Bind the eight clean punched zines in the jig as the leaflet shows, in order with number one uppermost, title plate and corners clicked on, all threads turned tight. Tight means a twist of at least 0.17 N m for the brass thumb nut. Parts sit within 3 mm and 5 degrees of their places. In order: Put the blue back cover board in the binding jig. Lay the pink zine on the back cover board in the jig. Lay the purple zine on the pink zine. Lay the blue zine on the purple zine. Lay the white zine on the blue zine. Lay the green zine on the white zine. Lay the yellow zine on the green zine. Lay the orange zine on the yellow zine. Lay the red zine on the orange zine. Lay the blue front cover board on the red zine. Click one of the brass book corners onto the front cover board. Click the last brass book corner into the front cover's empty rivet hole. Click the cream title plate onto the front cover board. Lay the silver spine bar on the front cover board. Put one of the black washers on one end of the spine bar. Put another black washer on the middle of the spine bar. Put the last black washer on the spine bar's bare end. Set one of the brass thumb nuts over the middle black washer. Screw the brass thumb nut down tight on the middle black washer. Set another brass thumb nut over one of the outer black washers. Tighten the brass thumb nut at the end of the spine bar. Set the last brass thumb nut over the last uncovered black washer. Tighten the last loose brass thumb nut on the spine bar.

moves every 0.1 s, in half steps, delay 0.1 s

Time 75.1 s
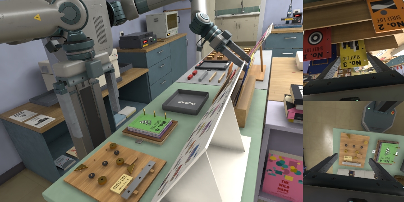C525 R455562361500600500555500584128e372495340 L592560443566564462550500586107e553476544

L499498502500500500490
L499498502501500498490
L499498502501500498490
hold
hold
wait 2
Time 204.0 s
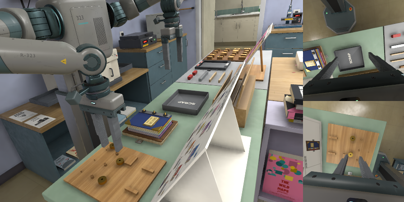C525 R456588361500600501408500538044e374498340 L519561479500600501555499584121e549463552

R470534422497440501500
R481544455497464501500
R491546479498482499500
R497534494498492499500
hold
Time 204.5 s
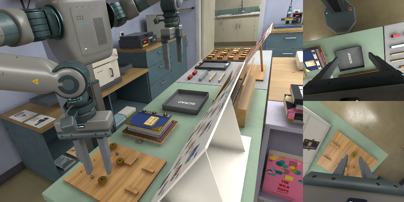C525 R451596347500600501400500505044e371501341 L519561479500600501555499584121e549463552

hold
R498500503
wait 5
R500498504
hold
hold
R501496503
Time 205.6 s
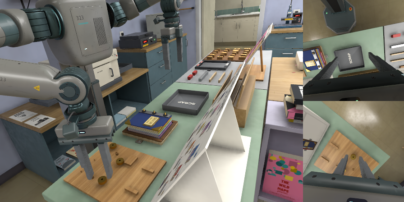C525 R451597348500600500400500504044e371502341 L519561479500600501555499584121e549463552

hold
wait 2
R501506503500500500493
R501516503
R501524503e514506499
R499526502e514504499
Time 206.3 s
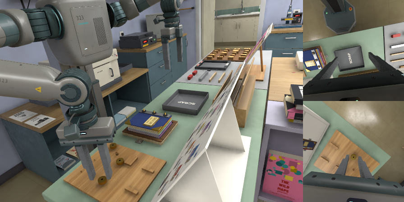C525 R451599348500600500400500504037e372502341 L519561479500600501555499584121e549463552

R499520502
R499514502
hold
hold
hold
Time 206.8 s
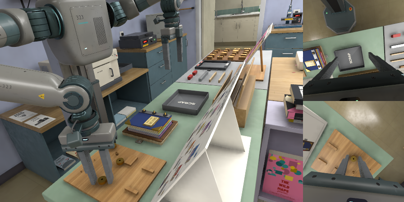C525 R451603347500600500400500504037e373503340 L519561479500600501555499584121e549462552

R501498503500500500463
hold
hold
hold
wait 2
R498480503
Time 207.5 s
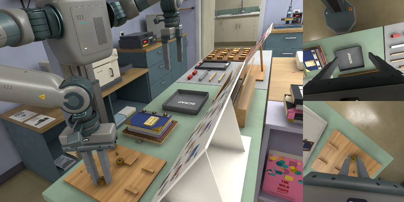C525 R451603348500600500400500504024e373503340 L519561479500600501555499584121e549462552

R500462504498498499500
R506442515498488499500
R514432533500474500500
R531436563500448500500
R545446592499424502500
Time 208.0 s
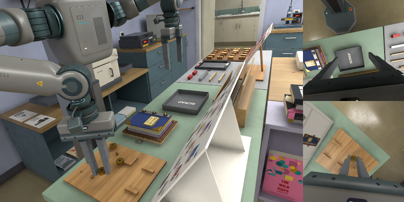C525 R453593351501600500400501492024e373500340 L519561479500600501555499584121e549462552

R558456613499408502500e585482495
R563462622500400500500e599482498
R562466626502396501500e610478504
R561470628502394501500
R561474628502394501500
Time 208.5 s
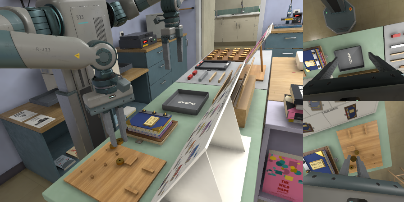C525 R465586374500600500427500432024e391496340 L519561479500600501555499584121e549462552

R562478626500396500500
R564482627501396498500
R564484627501396498500e632486535
R564484627503394499500
R562484626500394500500
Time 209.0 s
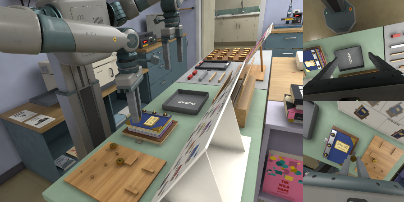C525 R478582399500600500491500400024e417493346 L519561479500600501555499584121e549462552

R558486622500400500500
R553488610500410500500
R538496583501432498500
R525502553503456499500
R510506526
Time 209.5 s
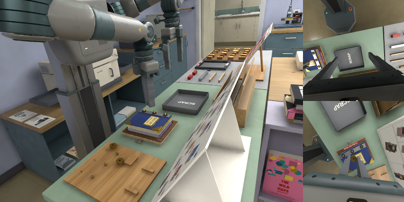C525 R488581419500600499547500412024e437492355 L519561480500600501555500584121e549462552

hold
hold
hold
hold
hold
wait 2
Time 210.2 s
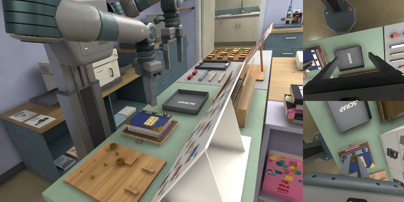C525 R489582420500600500550500413024e438493356 L519561479500600501555500584121e549462552

hold
R498498499
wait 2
R497504501498498499500
R499510502
R501520503
R503526502
R503528502
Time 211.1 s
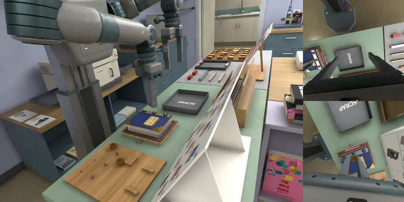C525 R489584420500600500551500414024e439495356 L519561479500600501555500584121e549462552

R503524502500504500500
R502518501500514500500
R499512502500526500500
R497508501498534499500
R497506501498540499500e503506502
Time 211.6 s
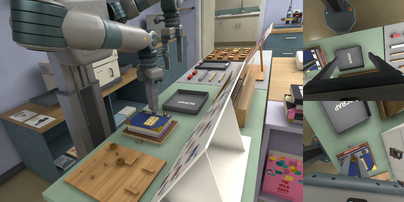C525 R490588420500600500541500409024e439498357 L519561479500600501555499584121e549462552

R497506501500544500500
R497508501500544500500
R498508499500538500500
R498506499500536500500
R498502499500564500500
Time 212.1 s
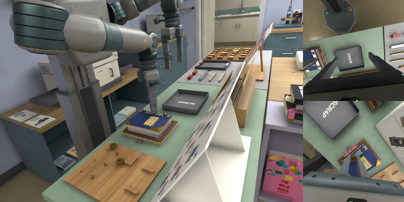C525 R490590421500600500514500401024e440499357 L519561479500600501555500584121e549463552

R497502501501600498500
R497502501501630498500e495516497
R497502501501644498500
R497502501500650500500
R497502501500652500500
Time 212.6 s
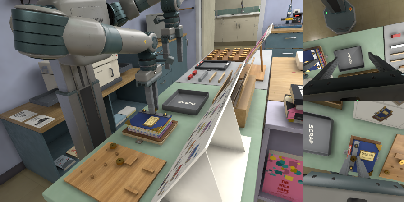C525 R490590421500600500438500422024e439502356 L519561479500600501555500584121e549463552

R497502498500652500500
R497502498500652500500
R497502498500652500500e496522500
R497502498500652500500
R497502498501652498500
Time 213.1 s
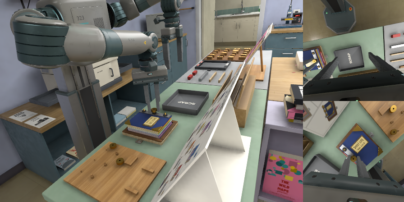C525 R490590421500600500401500514024e438507356 L519561479500600501555500584121e549463552

R497502498501652498500
R496500500501652498500
R496500500500652500500e498524503
R496500500500652500500
R496500500500652500500
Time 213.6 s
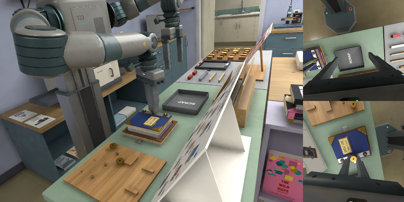C525 R490590421500600500462500593024e436512356 L519561479500600501555500584121e549462552

R496500500500652500500
R496500500500652500500e496526503
R496500500500652500500
R496500500500652500500
R496500500500652500500
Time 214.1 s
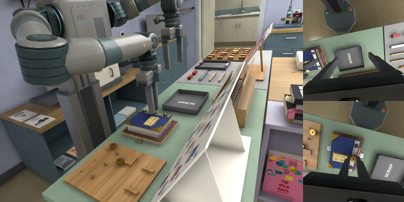C525 R490590421500600499561500579024e435517356 L519561479500600501555500584121e549462552

R496500500500652500500e495530504
R497500501501652498500
R497500501501646498500
R497500501501606498500e495518502
R497500501501562498500
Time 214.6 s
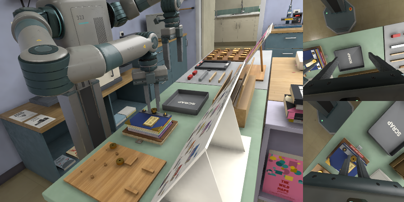C525 R490590421500600499600500492024e435523357 L519561479500600501555500584121e549462552

hold
hold
hold
hold
hold
R497500501500488500510
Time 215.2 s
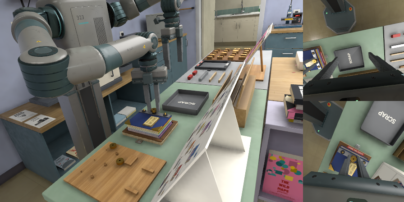C525 R490590421500600500598500481024e434523357 L519561479500600501555500584121e549462552

R497500501500470500507
R497500501500430500500
R498498499500394500500
R498498499500366500500
R497498501500356500500e506470497
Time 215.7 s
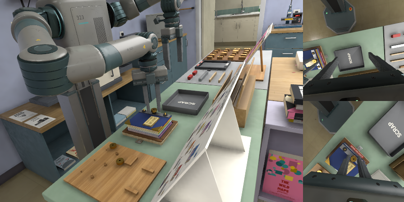C525 R490590420500600500596500529031e435521357 L519561479500600501555499584121e549462552

R497498501500350500500
R497498501500350500500
R499498502500348500500
R497498501500350500500e509472500
R499498502500348500500
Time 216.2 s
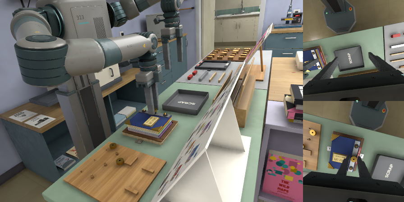C525 R490590420500600500524500597031e436515356 L519561479500600501555499584121e549462552

R497498501500348500500
R499498502500348500500
R497498501498350499500
R498498499498350499500e510474503
R498498499498350499500
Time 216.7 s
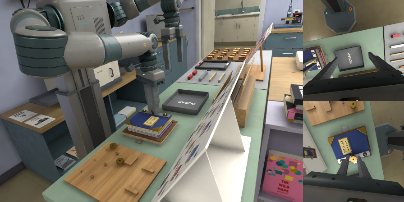C525 R490590420500600500428500570031e437510356 L519561479500600501555499584121e549463552

R497498501500348500500
R497498501499348502500
R497498501499348502500e508476502
R499498502500350500500
R498498499500350500500
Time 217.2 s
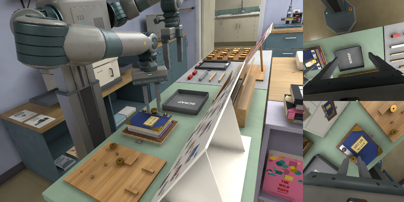C525 R490590420500600499404500473031e438505356 L519561479500600501555499584121e549462552

R499498502500350500500
R497500501500348500500e504478500
R497498501500348500500
R498498499500348500500
R497498501500348500500
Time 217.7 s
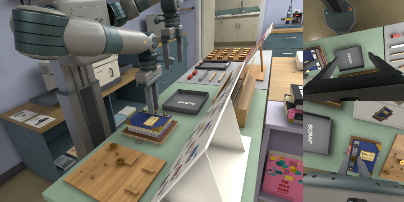C525 R490590420500600500475500403031e439501356 L519561479500600501555499584121e549463552

R499498502500348500500
R499498502500356500500e507478504
R497498501500392500500
R498498499500438500469
R497500501500482500500
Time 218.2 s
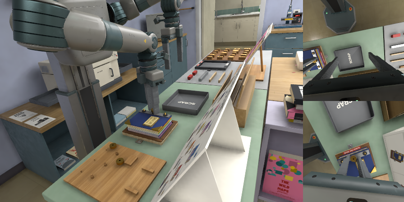C525 R490590420500600500557500418031e440497357 L519561479500600501555500584121e549463552

R497500501500518500500
R497500501500564500500
R497498501500604500500
R497498501500634500500
R498498499500646500500
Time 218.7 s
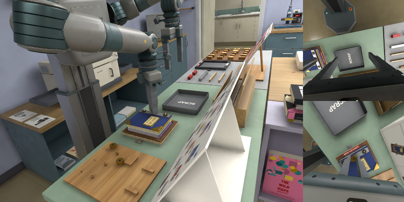C525 R490590421500600500517500401024e440500357 L519561479500600501555500584121e549463552

R498498499500650500500e495520497
R498498499500652500500
R498498499500652500500
R498498499500652500500
R498498499498652499500e495520497
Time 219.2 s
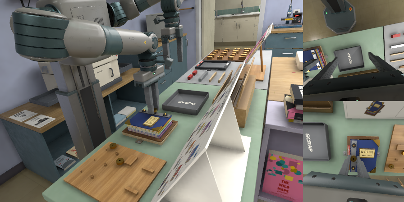C525 R490590421500600500424500435024e439504356 L519561480500600501555500584121e549463552

R498498499498652499500
R498498499498652499500
R497498498498652499500e497520501
R497498498500652500500
R497498498501652498500
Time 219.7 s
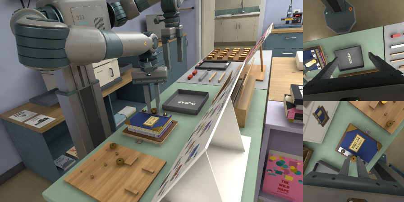C525 R490590421500600500406500534024e438508356 L519561479500600501555500584121e549462552

R497500498500652500500
R497498498498652499500e496522500
R497498498500654500500
R496498500498654499500
R496498500500652500500
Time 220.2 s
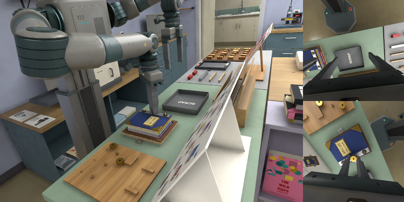C525 R490590421500600500483500598024e436513356 L519561479500600501555500584121e549462552

R496498500500652500500e496524503
R496498500500652500500
R496498500500652500500
R496498500500652500500
R496498500500652500500e495528504
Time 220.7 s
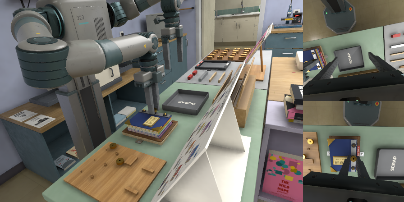C525 R490590420500600500577500564024e435518356 L519561479500600501555500584121e549462552

R496498500500652500500
R497498501500644500500
R497498501500606500500
hold
hold
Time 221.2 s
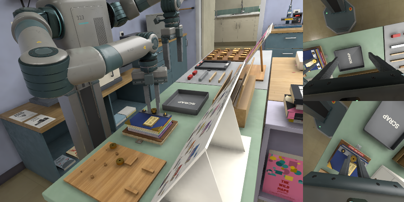C525 R490591420500600500599500485024e434523357 L519561479500600501555500584121e549462552

hold
hold
hold
R497498501498490499510
R497498501498472499507
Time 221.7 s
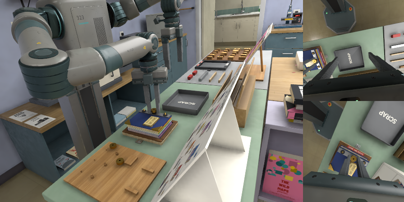C525 R490591420500600500598500483035e434523357 L519561479500600501555500584121e549463552

R497498501500432500500e504482497
R497498501500396500500
R499498502500368500500
R497498501500356500500
R499498502500350500500e506470497
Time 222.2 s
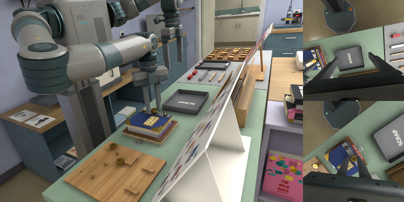C525 R490591420500600499588500547031e435520357 L519561479500600501555499584121e549462552

R497498501500348500500
R497498501500348500500
R497498501499350502500
R499496502499350502500
R499498502499350502500e511474501
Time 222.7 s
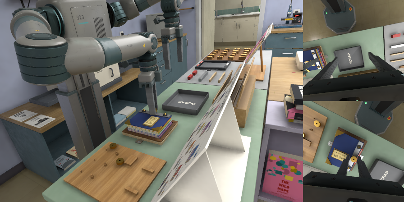C525 R490591420500600499504501600031e436514356 L519561479500600501555499584121e549462552

R497498501500348500500
R497498501500348500500
R497498501500348500500e505470498
R498498499500348500500
R498498499500350500500
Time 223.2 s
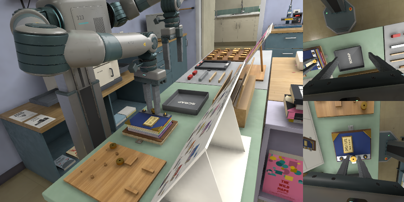C525 R490590421500600500415500553031e437509356 L519561479500600501555499584121e549462552

R498498499500350500500
R499498502500350500500
R497498501500348500500
R497498501500348500500e510476506
R497498501500348500500
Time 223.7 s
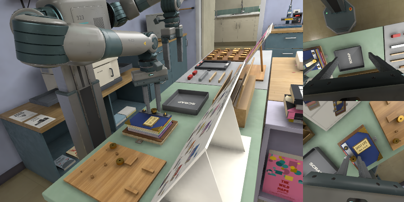C525 R490590420500600500411500454031e438505356 L519561479500600501555499584121e549462552

R497498501500348500500
R499498502500350500500
R499498502500350500500
R497498501500350500500e507480504
R497498501500348500500
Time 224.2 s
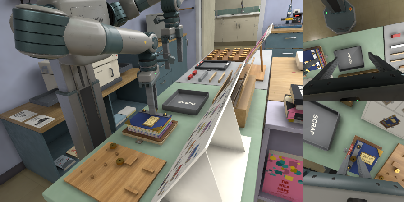C525 R490591420500600500495500400031e439501357 L519561479500600501555499584121e549462552

R497498501500356500500
R497498501500392500500
R497498501500436500469
R498498499500482500500
R499500502500518500500
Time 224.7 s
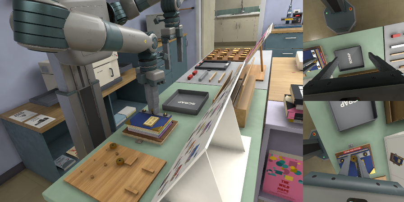C525 R490590420500600500558500419024e440498357 L519561479500600501555500584121e549462552

R499500502500564500500e502506501
R497500501500604500500
R497500501501632498500
R498500499501646498500
R498500499501650498500
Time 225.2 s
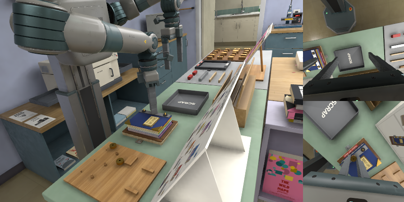C525 R490590421500600500497500400024e439500356 L519561479500600501555500584121e549463552

R498500499500652500500e495520497
R498500499500652500500
R498500499500652500500
R498500499500652500500
R498500499500652500500e497522501
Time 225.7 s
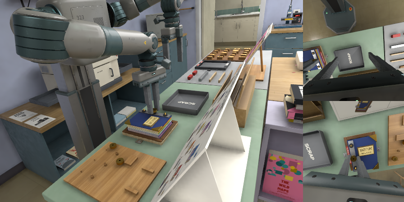C525 R490590421500600500412500453024e438505356 L519561480500600501555500584121e549463552

R498500499500652500500
R497500498498652499500
R497500498498654499500
R497500498498654499500e496522500
R497500498500652500500
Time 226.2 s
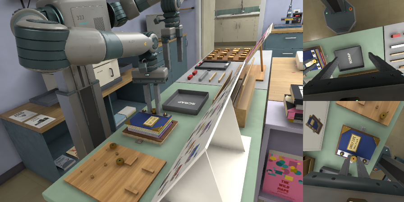C525 R490590421500600500415500553024e437509356 L519561480500600501555500584121e549462552

R497500498501652498500
R497500498500652500500
R497500498500652500500e496526503
R496500500500652500500
R496500500500652500500
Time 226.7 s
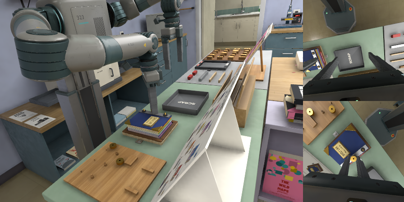C525 R490591421500600500503500600024e436514356 L519561479500600501555500584121e549463552

R496500500500652500500
R496500500500652500500e493526501
R496498500500652500500
R496498500500652500500
R496498500500652500500
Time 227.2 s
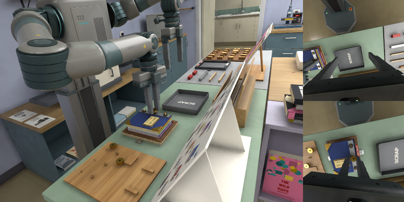C525 R490591420500600500588500547024e435519356 L519561479500600501555500584121e549462552

R497498501500644500500e495528504
R497498501500606500500
hold
hold
R497498501500508500500
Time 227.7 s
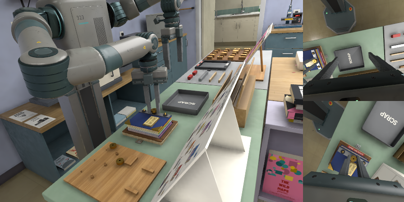C525 R490591420500600500598500483024e434523357 L519561479500600501555500584121e549462552

hold
hold
hold
R497498501500488500510
R497498501500472500507
R497498501500432500500
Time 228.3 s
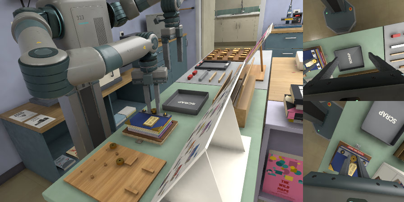C525 R490591420500600500599500484032e434523357 L519561479500600501555500584121e549462552

R499498502500396500500
R499498502500368500500e506474497
R497498501500356500500
R497498501500350500500
R497498501500348500500e506468497
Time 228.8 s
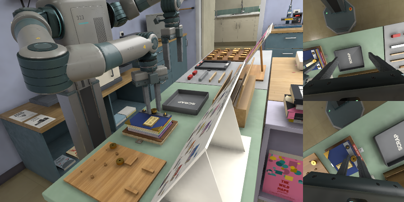C525 R490591420500600500583500556031e435519356 L519561479500600501555499584121e549462552

R497498501500348500500
R497498501500348500500
R499498502500350500500
R497500501500350500500e507472499
R500498500500350500500
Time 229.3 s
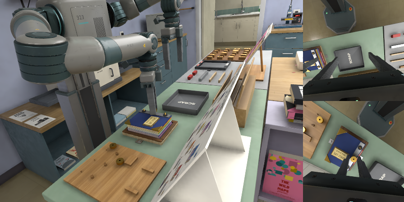C525 R490591421500600500493500600031e436513356 L519561479500600501555499584121e549462552

R498498499500348500500
R497498501498348499500
R497498501498348499500
R497498501500348500500
R497498501499350502500e510476503
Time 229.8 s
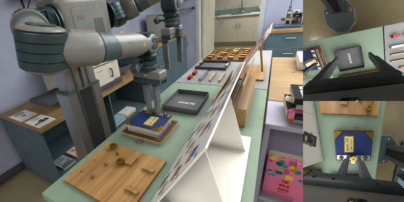C525 R490591420500600500410500544031e437508356 L519561479500600501555499584121e549462552

R499498502500350500500
R499498502500350500500
R498498499500348500500e504476500
R498498499500348500500
R497498501500348500500
